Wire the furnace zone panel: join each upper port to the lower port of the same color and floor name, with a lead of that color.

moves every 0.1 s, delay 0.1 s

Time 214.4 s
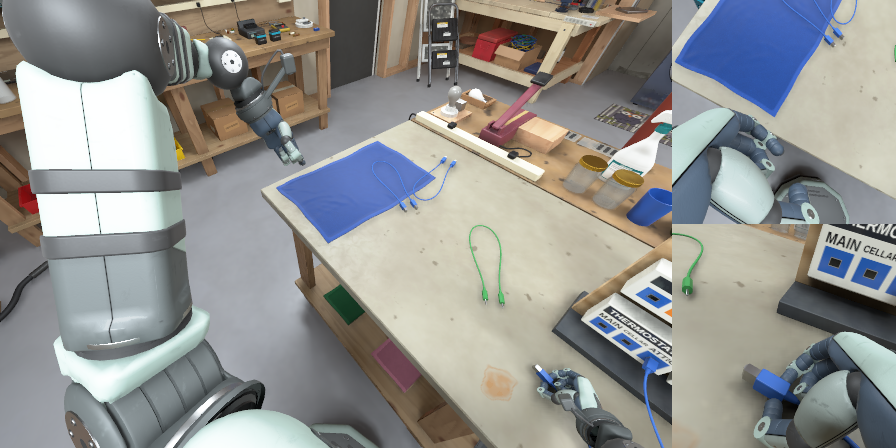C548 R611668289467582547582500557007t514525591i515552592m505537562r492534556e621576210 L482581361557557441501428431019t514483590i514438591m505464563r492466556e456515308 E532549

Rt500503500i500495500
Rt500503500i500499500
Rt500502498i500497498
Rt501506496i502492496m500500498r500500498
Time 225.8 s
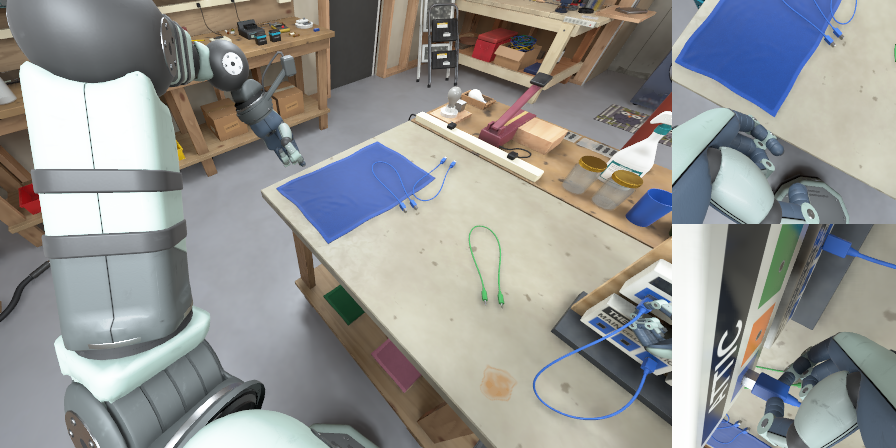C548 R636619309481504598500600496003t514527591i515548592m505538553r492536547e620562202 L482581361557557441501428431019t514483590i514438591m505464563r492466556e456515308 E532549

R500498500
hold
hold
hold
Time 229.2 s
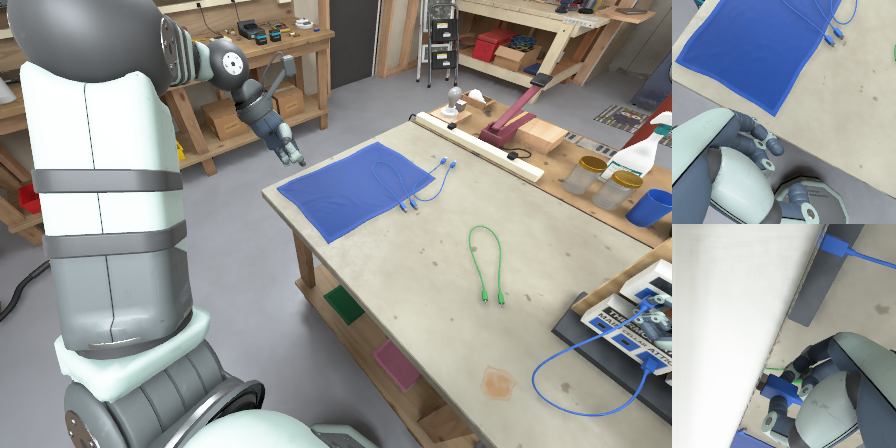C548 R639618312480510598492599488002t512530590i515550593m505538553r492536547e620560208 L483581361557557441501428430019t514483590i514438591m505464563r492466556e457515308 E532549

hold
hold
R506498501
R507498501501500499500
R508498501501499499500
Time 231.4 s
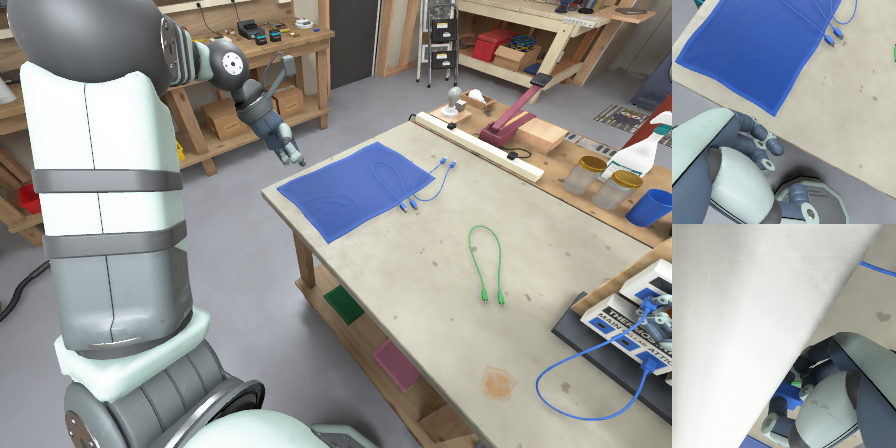C548 R640618311476509597494599489002t512529590i515549593m505538553r492536547e620560209 L483581361557557441501428430019t514483590i514438591m505464563r492466556e456515308 E532549

Rt500499500
R499499500499500500500t500499500i500501500
Rt500497500i499503500
Rt501493501i499507499m500499503r500499502
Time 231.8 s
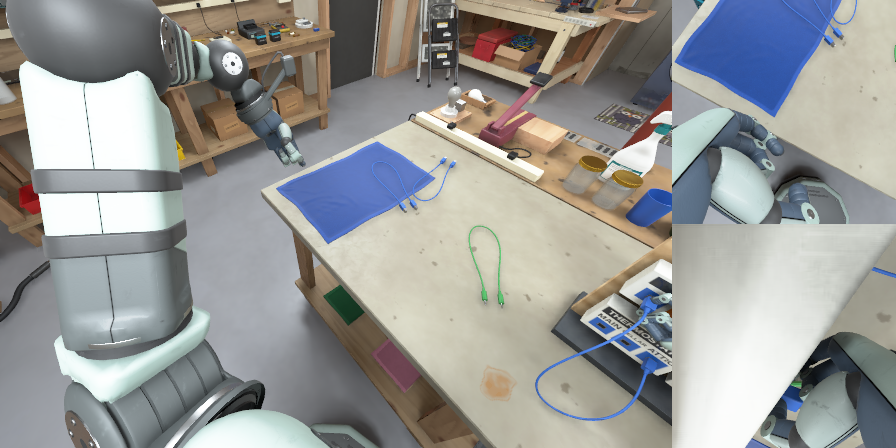C548 R640618311476510597494599488005t511527590i515552593m505538553r492536547e620560209 L482581361557557441501428431019t514483590i514438591m505464563r492466556e456515308 E532549

R499498499t502493500m500499504r500498505
Rt502496500i500504499m500499508r500498506
Rt502499500i500501499m500500507r500499505
Rm500501507r500499504
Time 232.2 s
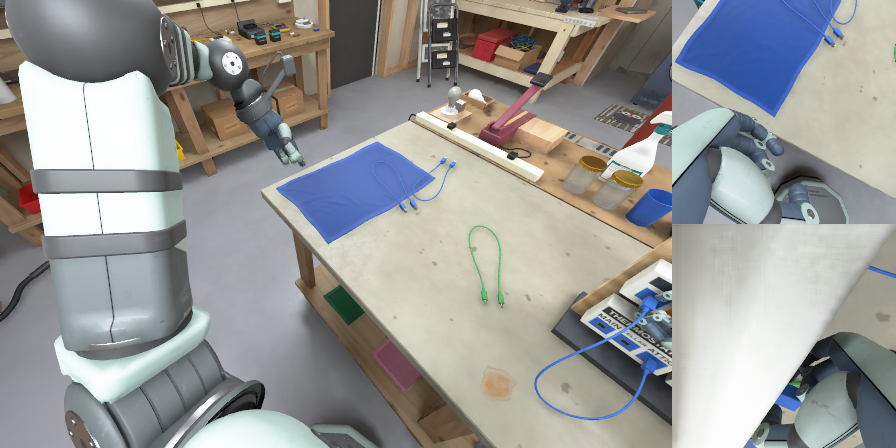C548 R640618311476510597494599488014t513521590i514558592m505536559r492534552e620560209 L482581361557557441501428430019t514483590i514438591m505464563r492466556e456515308 E532549

R498500499501500499500m500501506
R495500497504502497500
R491500495506504496500m499500503
R490498494508504495500
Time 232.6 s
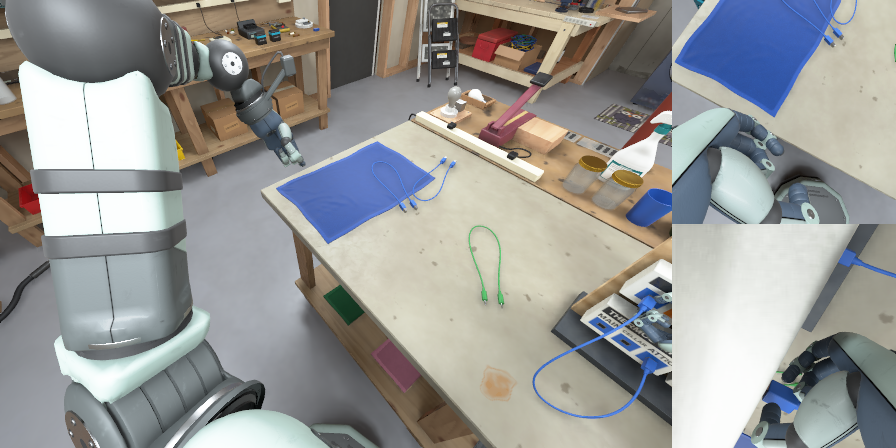C548 R639618310479507597496600492014t514521591i514558592m505537565r492533555e620560207 L482581361557557441501428431019t514483590i514438591m505464563r492466556e456515308 E532549

R491498495508504495500
R494499496m500500498
Rm500500497
hold
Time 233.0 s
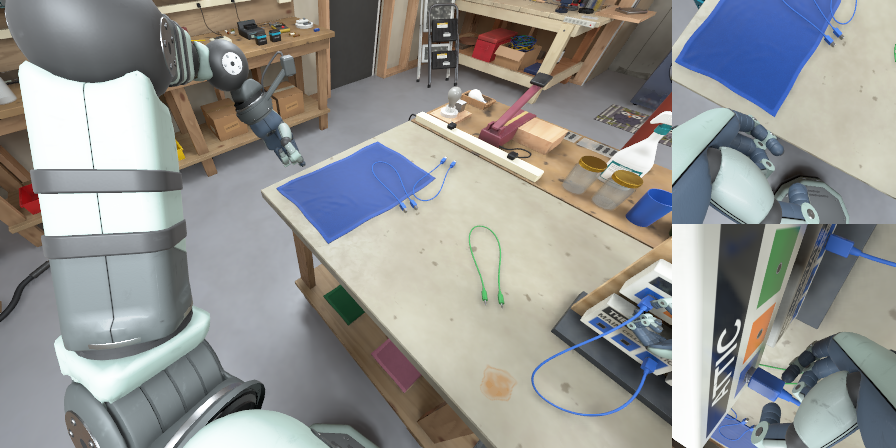C548 R636618309483500599501600500014t514521591i514558592m505537565r492533555e620563201 L482581361557557441501428430019t514483590i514438591m505464563r492466556e456515308 E532549

Rt500502500i500498500m500500498
Rt500505500i500495500
R499499499
Ri501495500
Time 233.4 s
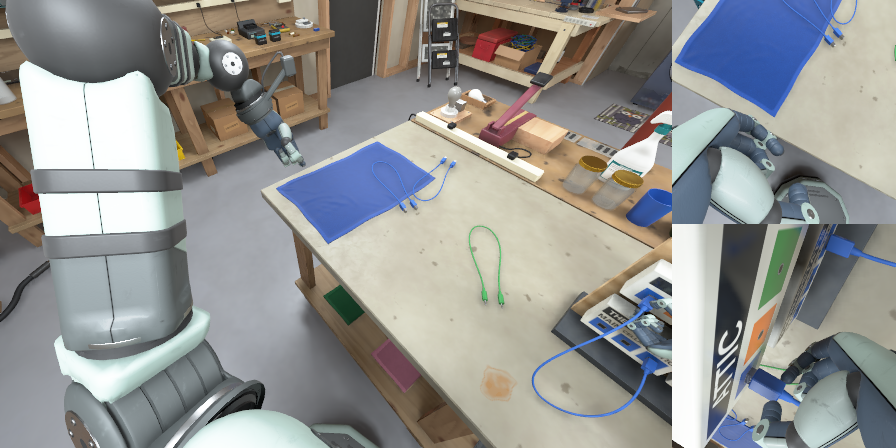C548 R636618309483500599501600500010t514524591i514555592m505537562r492533555e620563200 L482581361557557441501428431019t514483590i514438591m505464563r492466556e456515308 E532549

Ri501495500
Rt501501500i501495500
Rt501502500i500500499
Rt500503500
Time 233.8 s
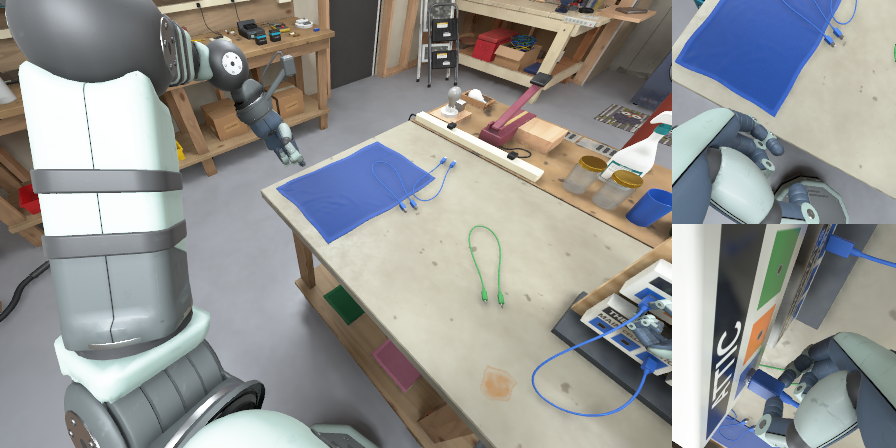C548 R636618309483500599501600500005t515526591i515551592m505537562r492533555e620563200 L482581361557557441501428430019t514483590i514438591m505464563r492466556e456515308 E532549

hold
Rt500503498i500495498
Rt502514492i503484492m500500498r500501498
Rt503522484i505477484m500500497r500500497
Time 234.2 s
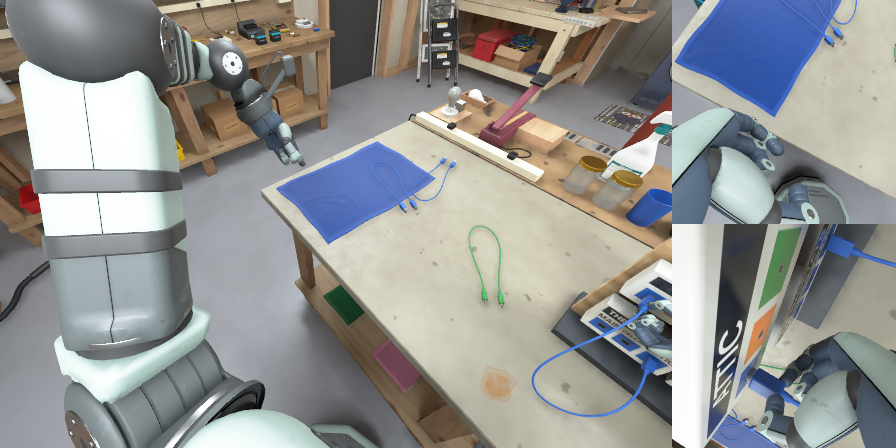C548 R636618309483500599501600500003t515529590i515551591m505537562r492533555e620563200 L482581361557557441501428430019t514483590i514438591m505464563r492466556e456515308 E532549

Rt504525481i506476481
Rt504526480i506475480m500500497r500500498
Rr500500498
Ri506475479m500500497r500500498
Rr500500498
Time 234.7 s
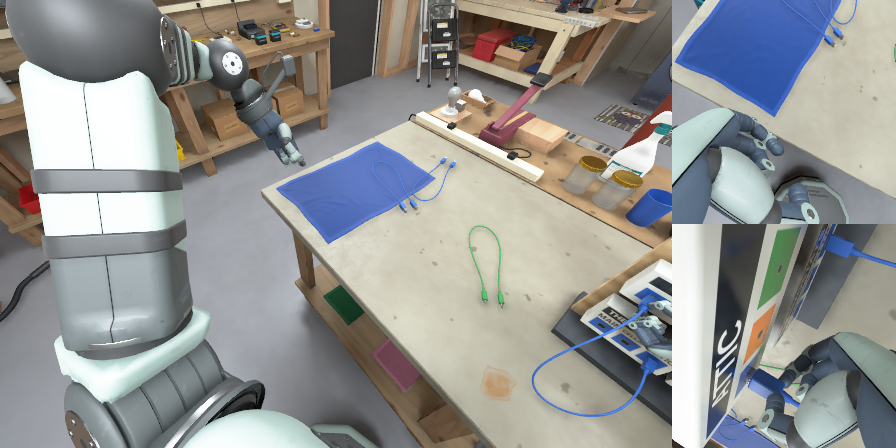C548 R636618309483500599501600500002t515530591i515551592m505537558r492534551e620563201 L482581361557557441501428430019t514483590i514438591m505464563r492466556e456515308 E532549

Rm501500497r500500498
hold
Ri506474478m500500498r500501498
R501500501501501500500
R502500502m500501498
R504499503499500502500
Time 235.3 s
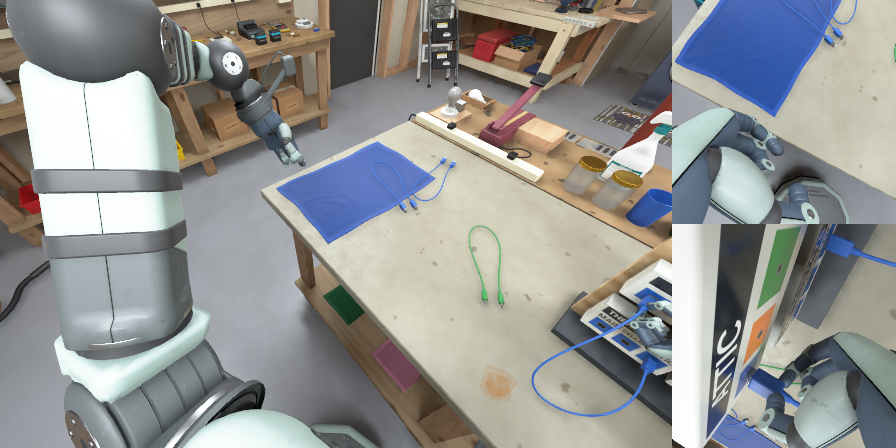C548 R636618309483500599501600501002t515530591i515551592m505537554r492535548e620563201 L482581361557557441501428430019t514483590i514438591m505464563r492466556e456515308 E532549

R504498503497500504500r500501499
R505498503497501504500
R505497504497500504500
R504497504497500504500
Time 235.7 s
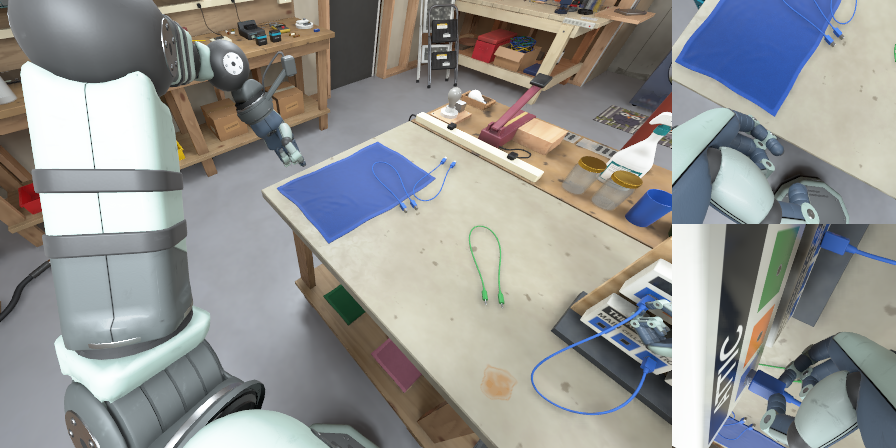C548 R638618310484502599496600497002t513530590i515551592m506538552r492535547e621562203 L483581362557557441501428430019t514483590i514438591m505464563r492466556e457515309 E532549

R504496503497500504500
R504496502498500503500
R504497503499500502500t508524482i507473476r500501500
R504497503
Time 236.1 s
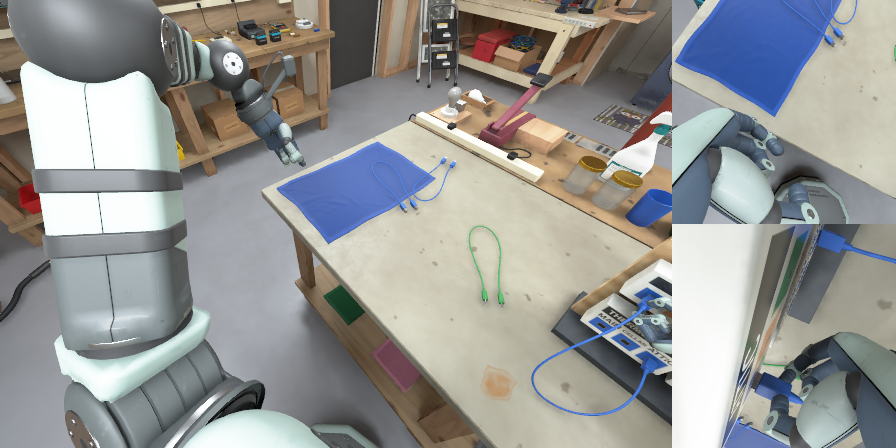C548 R638618311483506598490599492001t511531590i515552593m506538552r492536547e620561206 L483581361557557441501428431019t514483590i514438591m505464563r492466556e457515308 E532549

R504496503
R505496504
R505496503501501499500
R506497503
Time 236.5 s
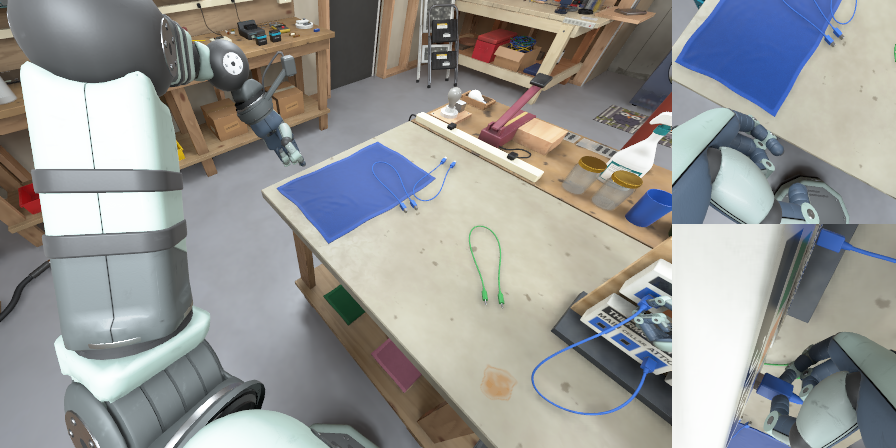C548 R639618311482507598489599491001t511531590i515552593m506538552r492537547e621561207 L483581362557557441501428430019t514483590i514438591m505464563r492466556e457515309 E532549

R507498503
R507498503
hold
hold
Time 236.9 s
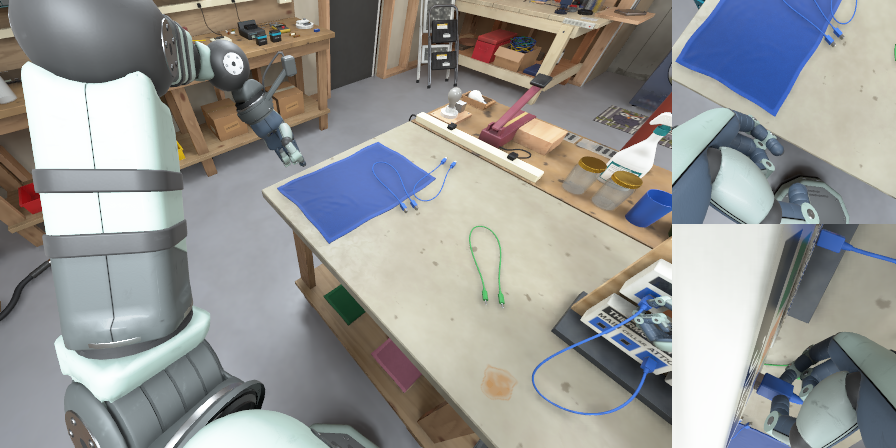C548 R639618311483507598489599491001t511531590i515552593m506538552r492537547e621561207 L483581362557557441501428430019t514483590i514438591m505464563r492466556e457515309 E532549

hold
R507498503501500499500
R508498502501499499500
R508498501501498499500t508524481i507473477
R508498501501498499500
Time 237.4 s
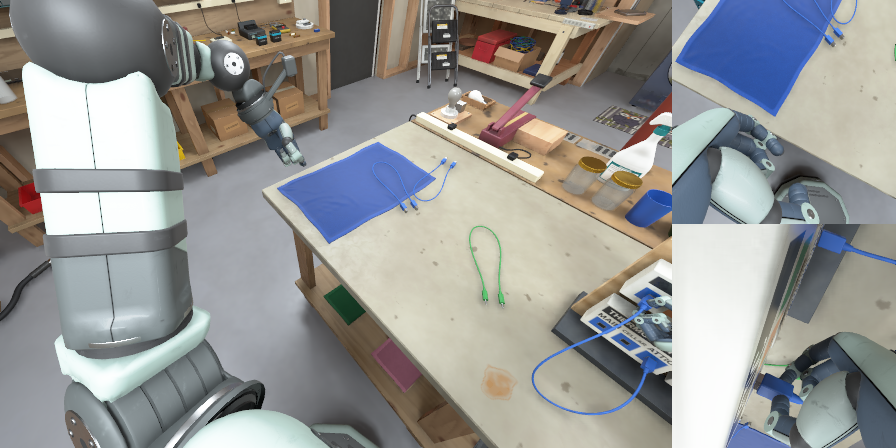C548 R639618311482507598490599491001t511531590i515552593m506538552r492537547e621561208 L483581362557557441501428430019t514483590i514438591m505464563r492466556e457515309 E532549

R509498501501498499500
R507498500501498500500
R504498499501498500500
R504498500
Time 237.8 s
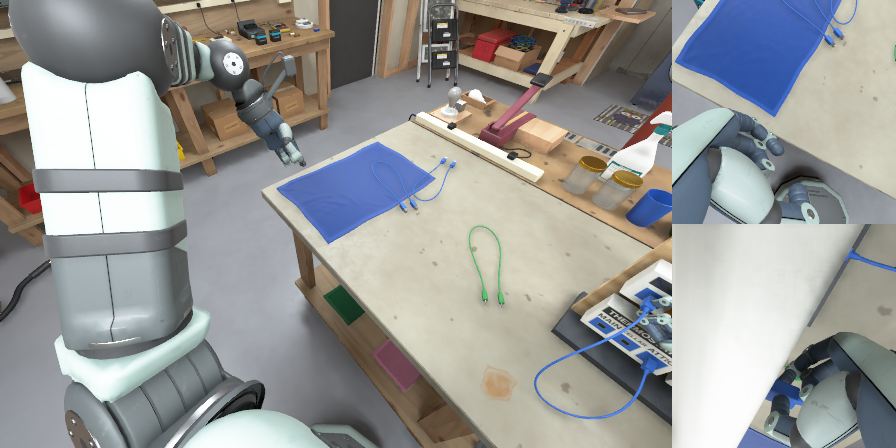C548 R640618311478507597490599491001t511531590i515552593m506538552r492537547e620561208 L483582362557557441501428431019t514483590i514438591m505464563r492466556e456515308 E532549

R505498501
R504498501501502499500
hold
hold
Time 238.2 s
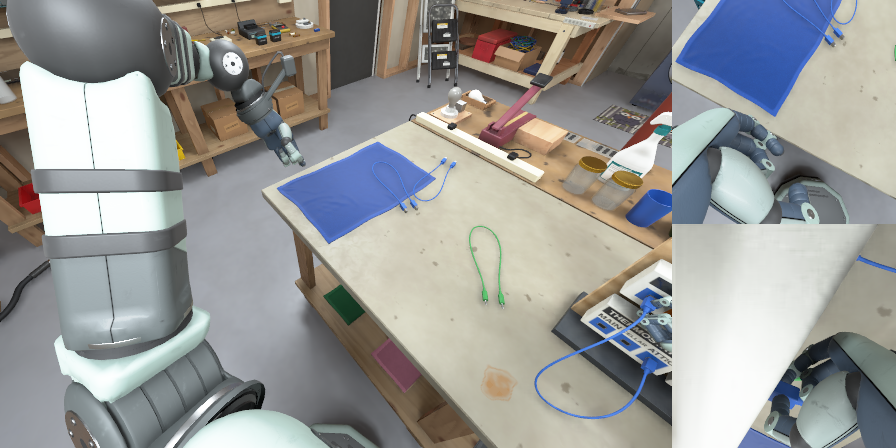C548 R641618311478506597490599491001t511531590i515552593m506538552r492537547e621561208 L483581361557557441501428430019t514483590i514438591m505464563r492466556e457515308 E532549

R505498501500500500500
hold
hold
hold
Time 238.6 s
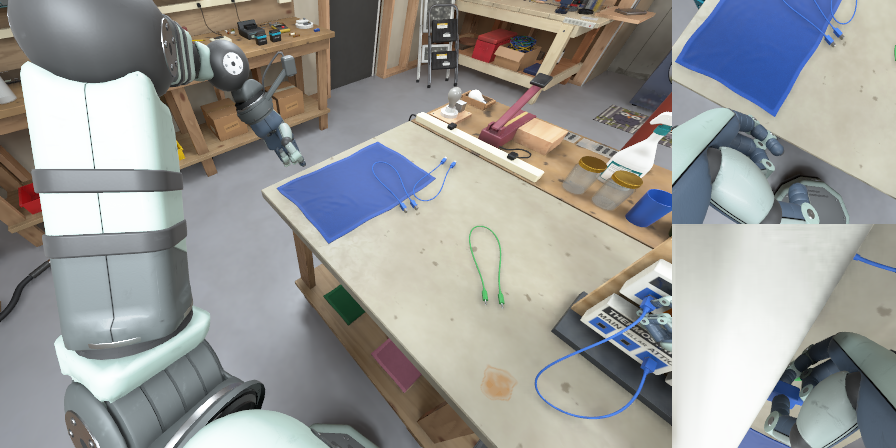C548 R641618311478507597490599491001t511531590i515552593m506538552r492537547e621561209 L483581361557557441501428430019t514483590i514438591m505464563r492466556e457515309 E532549

R501499500
hold
hold
R500499500t506519487i505478484
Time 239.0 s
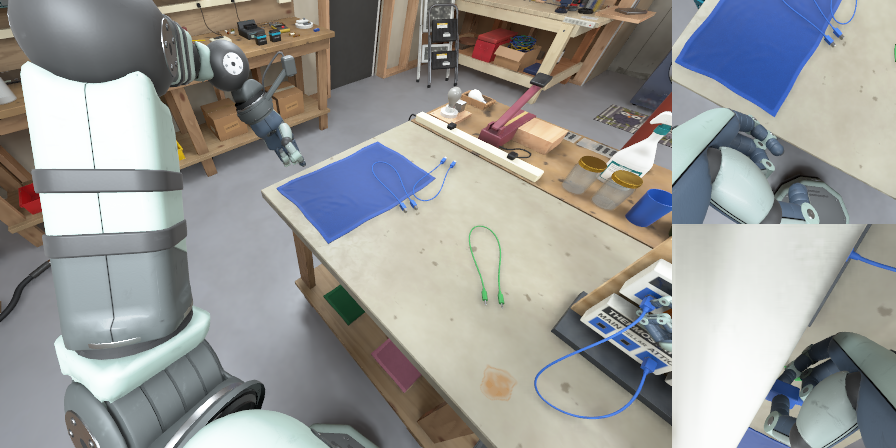C548 R640618311478506597490599491001t511531590i515552593m506538552r492537547e620561208 L483581361557557441501428431019t514483590i514438591m505464563r492466556e456515309 E532549

Rt502507496i501491496
Rt500499500i500501500
hold
Rt500499500
R499499499t500499500i500501500
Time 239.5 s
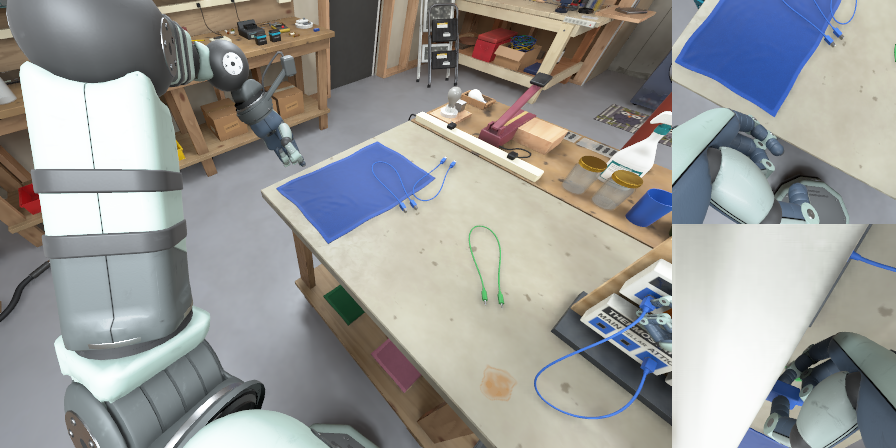C548 R640618311478506597491599491003t510530590i515553593m506538552r492537547e620561208 L483581361557557441501428431019t514483590i514438591m505464563r492466556e456515308 E532549

Rt501497500i500503500
Rt501491501i499507499m500499503r500499502
Rt502492501i499505499m500500505r500498505
Rt502495501i499502499m500500505r500498505
